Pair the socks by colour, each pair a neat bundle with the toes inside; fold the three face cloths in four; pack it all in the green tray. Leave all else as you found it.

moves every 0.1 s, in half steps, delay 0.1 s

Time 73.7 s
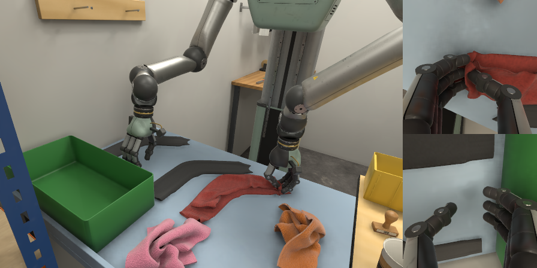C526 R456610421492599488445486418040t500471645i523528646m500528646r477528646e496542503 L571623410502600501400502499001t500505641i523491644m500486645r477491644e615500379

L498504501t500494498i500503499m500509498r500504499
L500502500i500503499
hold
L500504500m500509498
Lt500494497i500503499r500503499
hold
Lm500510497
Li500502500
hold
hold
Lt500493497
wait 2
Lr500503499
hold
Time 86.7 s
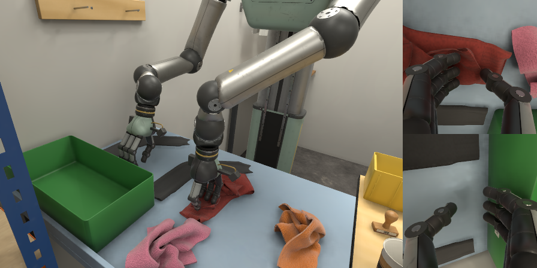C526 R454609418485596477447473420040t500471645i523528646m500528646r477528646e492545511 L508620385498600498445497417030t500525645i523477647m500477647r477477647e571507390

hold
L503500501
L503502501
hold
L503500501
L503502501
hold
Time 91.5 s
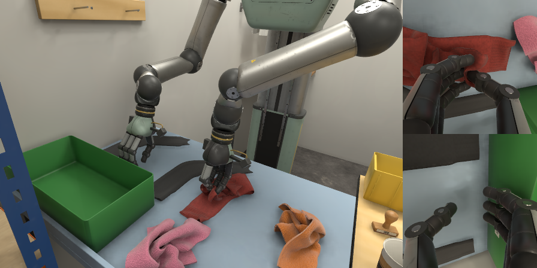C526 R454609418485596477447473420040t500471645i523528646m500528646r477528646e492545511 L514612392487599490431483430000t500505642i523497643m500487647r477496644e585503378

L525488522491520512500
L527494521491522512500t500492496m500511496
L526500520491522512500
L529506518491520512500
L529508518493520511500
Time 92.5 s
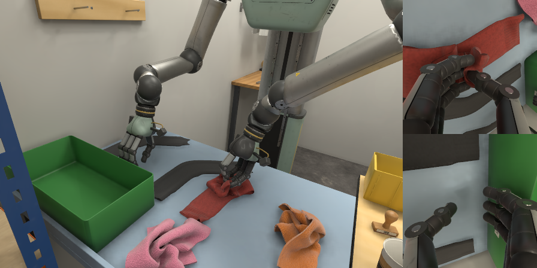C526 R454609418485596477447473420040t500471645i523528646m500528646r477528646e492545511 L527613402461591484417458463000t500505642i523497643m500487647r477497644e603501370

L519518509499510505500e530516503
L517516506499508505500e524516505
L512510505498506504500e518512503
L508506502e511510503
hold
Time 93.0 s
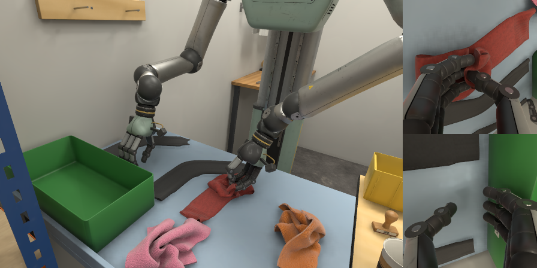C526 R454609418485596477447473420040t500471645i523528646m500528646r477528646e492545511 L532617404455588486416453472000t500505642i523497643m500487647r477497643e610505371

hold
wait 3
L499500503
hold
hold
hold
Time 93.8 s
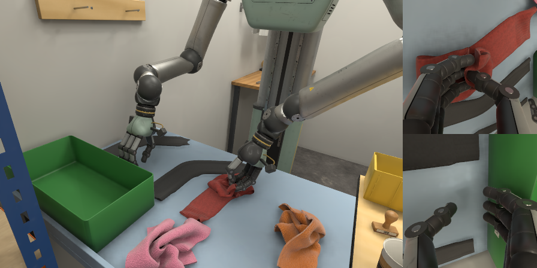C526 R454609418485596477447473420040t500471645i523528646m500528646r477528646e492545511 L532618404455588486416453472000t500505642i523497643m500487647r477497643e610505371

Lt500494497i500499500m500509496r500500501
Lt500502500i500493502m500504498r500494502
Lt500512503i500487503m500497499r500488503
Lt500515503i500486503m500495499r500486502
Lt500515503m500493500
Lt500509502m500496501
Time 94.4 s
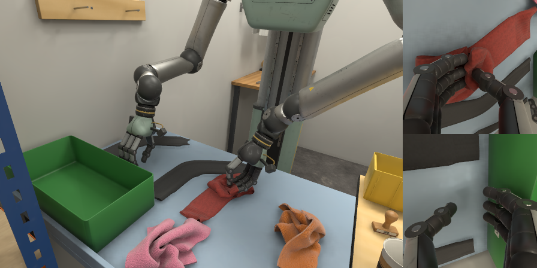C526 R454609418485596477447473420040t500471645i523528646m500528646r477528646e492545511 L532618404455588486416453472011t500514644i523486646m500485646r477486646e610505371

Lt500504501m500498500
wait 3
L506500503
L512500505501500497500e514508504
L516500507501500495500e521510504
L518498508501500495500e518508503
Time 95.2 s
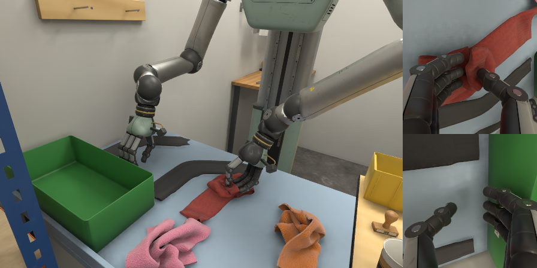C526 R454609418485596477447473420040t500471645i523528646m500528646r477528646e492545511 L533618404456588486416453472020t500520645i523482646m500482646r477482646e612506371

L520498507503500494500e512502500
L518498508502498492500e506500499
L516488507504496491500
R500498500 L518478508506496490500
L515468505506494490500
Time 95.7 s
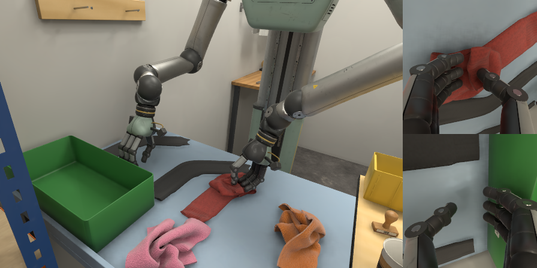C526 R454609418485596477447473420040t500471645i523528646m500528646r477528646e492545511 L537618406462591488414460470020t500520645i523482646m500482646r477482646e615507371

L511462503506492487500
L496460498508488486500
L478464490508482486500
L456468477507478484500
L439470467507476484500
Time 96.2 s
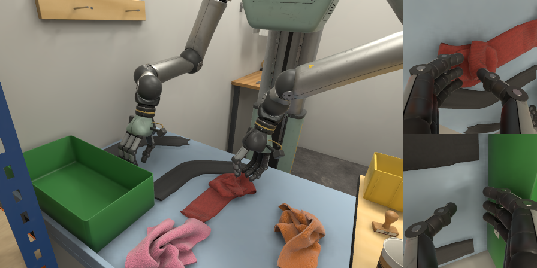C526 R454609418485596477447472420040t500471645i523528646m500528646r477528646e492545511 L538608405474596491413473458020t500520645i523482646m500482646r477482646e612504370

L435480464508476486500
L438488462508474486500
L443498459508474486500
L444506456507472489500
L446514455507472491500
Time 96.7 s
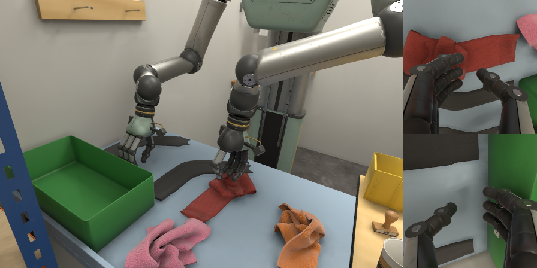C526 R454609418485596477447472420040t500471645i523528646m500528646r477528646e492545511 L522604395489599494423488438020t500520645i523482646m500482646r477482646e593502374

L449518456507472491500
L455520459508472490500
L465520465507476491500
L474520471502484496500
L480522477499492498500
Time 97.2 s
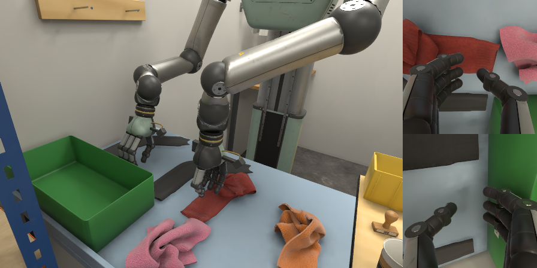C526 R454609418485596477447473420040t500471645i523528646m500528646r477528646e492545511 L509609383499600500440500420020t500520645i523482646m500482646r477482646e575503384

L487526482498496501500
L489526486498496501500
L494522490
L497514495
L501508497
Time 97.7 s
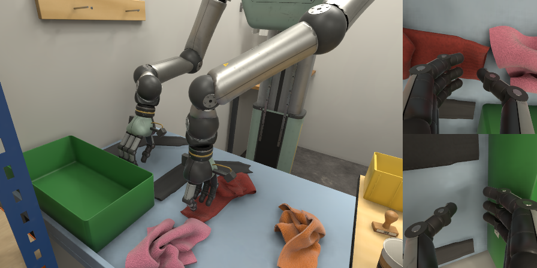C526 R454609418485596477447473420040t500471645i523528646m500528646r477528646e492545511 L504616379500600500445500417020t500520645i523482646m500482646r477482646e565505394

hold
hold
L505496501
hold
hold
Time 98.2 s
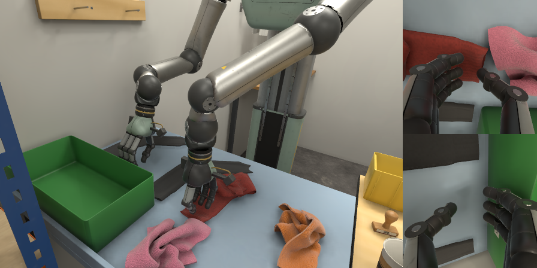C526 R454609418485596477447473420040t500471645i523528646m500528646r477528646e492545511 L504618378500600500445500417020t500520645i523482646m500482646r477482646e564506395

hold
hold
hold
L505496501
hold
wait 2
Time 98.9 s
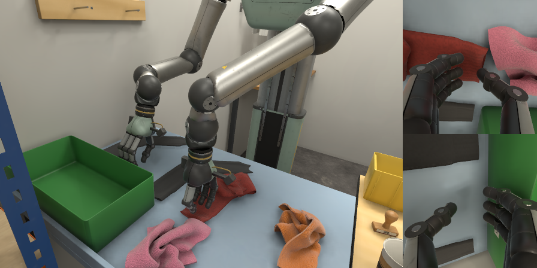C526 R454609418485596477447473420040t500471645i523528646m500528646r477528646e492545511 L504617378500600500445500417020t500520645i523482646m500482646r477482646e565506394

L505500501502500499500
L503504501
L503510501502502499500
L504514502503502498500
L505518504e460504558
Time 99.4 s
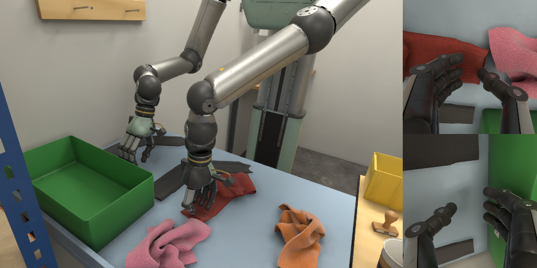C526 R454609418485596477447473420040t500471645i523528646m500528646r477528646e492545511 L504619378501600501444502417020t500520645i523482646m500482646r477482646e562506398

L502510503503502501500e470504548
L501500497e481504534
L501498497502502499500e490504522
L505500501e498504508
L508500502e501502502
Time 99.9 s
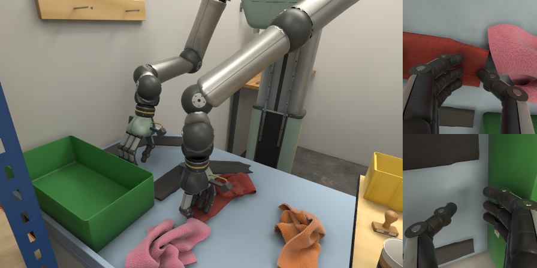C526 R454609418485596477447473420040t500471645i523528646m500528646r477528646e492545511 L503622378502600504442505418020t500520645i523482646m500482646r477482646e555507409

Le502502499
hold
hold
hold
hold
L506500503
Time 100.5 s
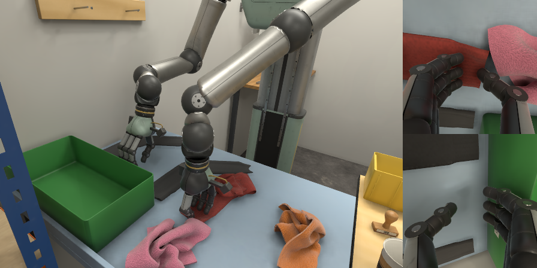C526 R454609418485596477447472420040t500471645i523528646m500528646r477528646e492545511 L503622378502600504443504418020t500520645i523482646m500482646r477482646e555508409

hold
L506500503
hold
hold
L508502505
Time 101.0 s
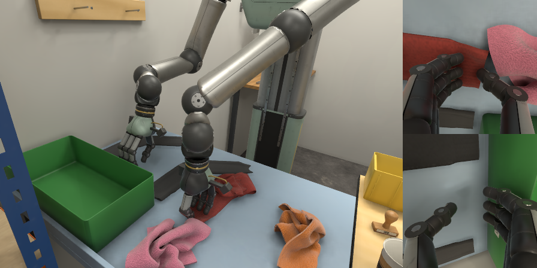C526 R454609418485596477447472420040t500471645i523528646m500528646r477528646e492545511 L503623377502600503443504418019t500519644i523482646m500482646r477482646e555508410

hold
L508500505
Lt500502501
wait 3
Lt500500501i500502500m500501500r500501500
Lt500498500
L509502507t500492497i500505499m500504499r500504499
Lt500486495i500507498m500507498r500508498
L511500507t500486494i500507497m500508497
L510498506t500489496i500506498m500506498r500506498
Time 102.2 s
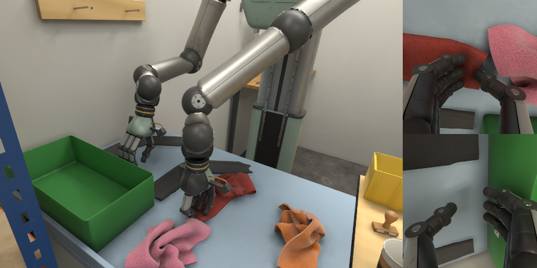C526 R454609418485596477447472420040t500471645i523528646m500528646r477528646e492545511 L503623378502600504443504418011t500513643i523486646m500485646r477485646e555508410

L508500505t500493498i500505499m500505499r500505499
L508500505
L508500505t500495499i500503500m500505500
Li500503499m500506499r500503499
L509502507t500494498
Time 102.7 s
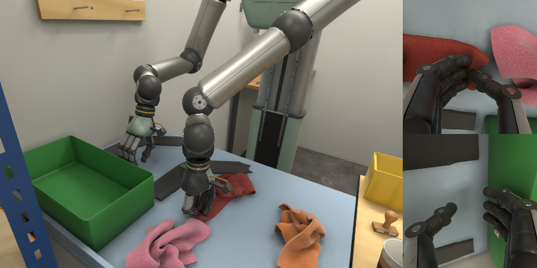C526 R454609418485596477447472420040t500471645i523528646m500528646r477528646e492545511 L504623378502600504443504418000t500506641i523493644m500489645r477492644e555508409

L509502507i500503500r500503500
Lt500493497i500502500m500506498
L509502507
Li500502499m500507498
Lr500501499
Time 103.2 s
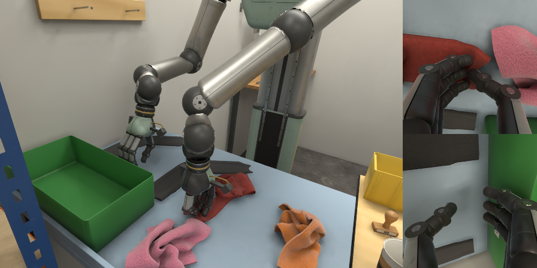C526 R454609418485596477447472420040t500471645i523528646m500528646r477528646e492545511 L504623378502600504443504418000t500506641i523495644m500489645r477495644e555508409

L509500507t500493497
Li500501500
hold
L508502505
hold
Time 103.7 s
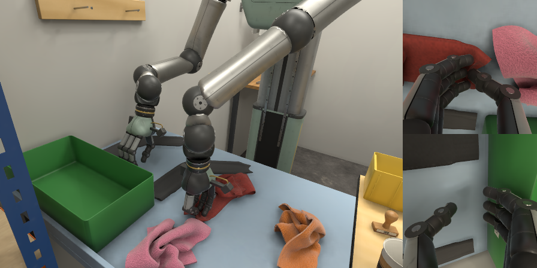C526 R454609418485596477447472420040t500471645i523528646m500528646r477528646e492545511 L504623379502600504443504418000t500505641i523496644m500488645r477496643e556508408

Lm500508498
hold
L509502504
L510502506
L513496506498502501500
L515492510497502502500
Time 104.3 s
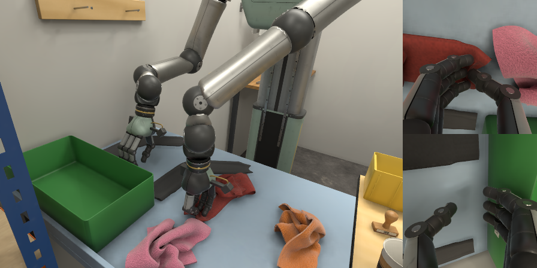C526 R454609418485596477447472420040t500471645i523528646m500528646r477528646e492545511 L504623379502600504443504418000t500505641i523496644m500489645r477496643e556507408

L509484504494502506500t500492497e541492436
L505478504494502506500i500501500r500501501e539494452
L505474504494504506500m500509497e533490457
L506476506494504506500
L505480504494502506500t500493497i500501500m500510497r500502500
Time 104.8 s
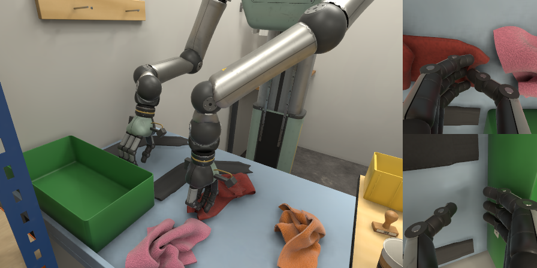C526 R454609418485596477447473420040t500471645i523528646m500528646r477528646e492546511 L505619380498600499440498420000t500504641i523497643m500488646r477496644e566504391

L505486504t500493497i500502500m500511497
R503498501 L504490502497502502500
L504494502t500492496r500502499
Li500501500m500512496
Li500501500
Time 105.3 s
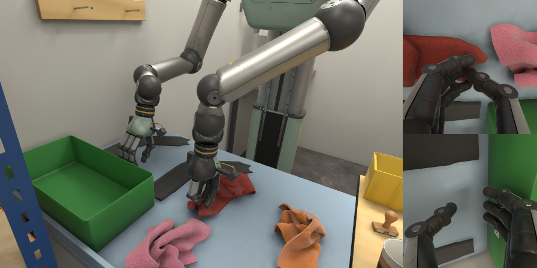C526 R454609418485596477447473420040t500471645i523528646m500528646r477528646e492546511 L506616381495600495439493421000t500502641i523499644m500488648r477498644e571502386

hold
L503498501i500501500m500510496r500501500
Lt500495498
Li500501500
L502500499r500501500
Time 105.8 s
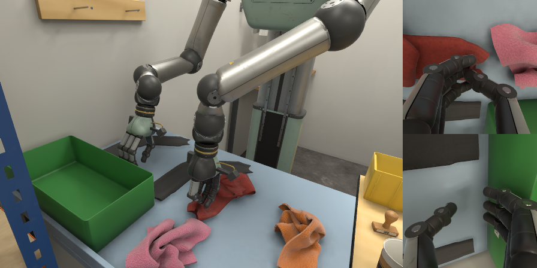C526 R454609418485596477447473420040t500471645i523528646m500528646r477528646e492546511 L506616381496600495439493421000t500500640i523500644m500490647r477499643e571502386

Lt500495498i500501500m500512495
hold
Lt500495498r500501500
Li500501500
Lt500496498i500499500m500511495r500499500
L503498501502500499500t500506502i500491502m500503497r500491502
L502500499503498498500t500521504i500481503m500492499r500481503
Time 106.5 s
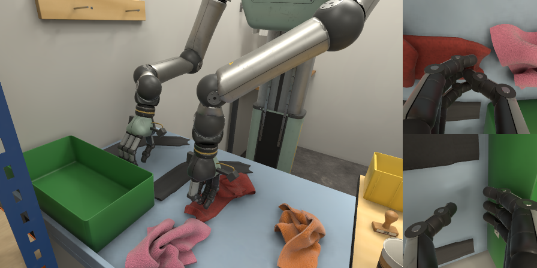C526 R454609418485596477447473420040t500471645i523528646m500528646r477528646e492546511 L506616380496600495439493421000t500499640i523501644m500489648r477500643e570502387

L500500500503498498500t500527504i500481502m500488499r500481503
L501500502505498497500i500482502m500487500r500482502
L501500502506498494500
L502500499504496495500m500496500
L500500500505498497500t500502501i500497500m500499500r500498500
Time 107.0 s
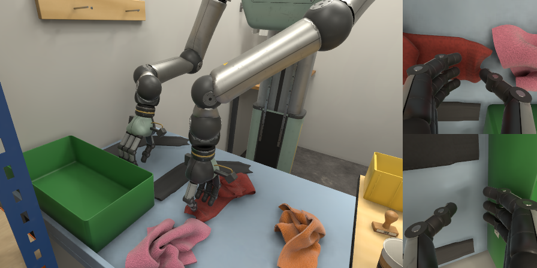C526 R454609418485596477447473420040t500471645i523528646m500528646r477528646e492546511 L505617380499600499440499420029t500523644i523479647m500477647r477478647e567503390

L502500499505498497500
L503498501503498498500
L503498501
L503498501502500499500
hold
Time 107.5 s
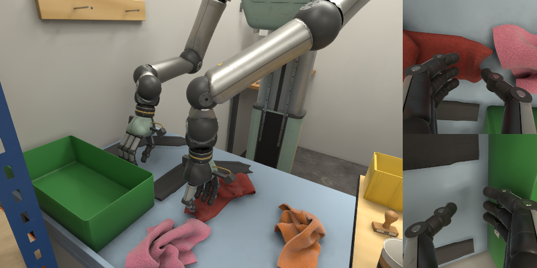C526 R454609418485596477447473420040t500471645i523528646m500528646r477528646e492546511 L505617380501600503442503419032t500526645i523476647m500476647r477476647e563503394

hold
L504498502
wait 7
L505498501
hold
hold
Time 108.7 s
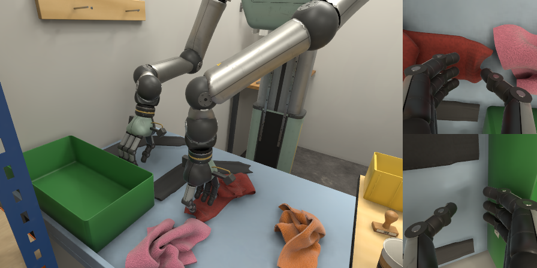C526 R454609418485596477447473420040t500471645i523528646m500528646r477528646e492546511 L505617380502600503442504419032t500526645i523476647m500476647r477476647e562503395

L505500501
L505504501
L504508502
L504510502
L504510502
L504510500499498498500
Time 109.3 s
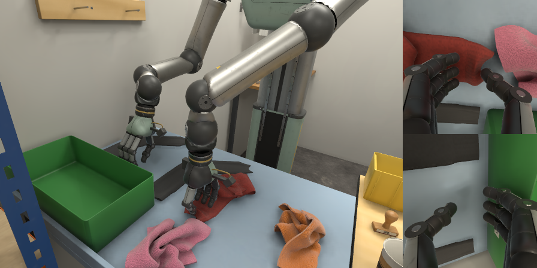C526 R454609418485596477447473420040t500471645i523528646m500528646r477528646e492546511 L505620380502600503442504419032t500526645i523476647m500476647r477476647e561505397

L503508501
L502504503500500500500
L505500501
hold
hold
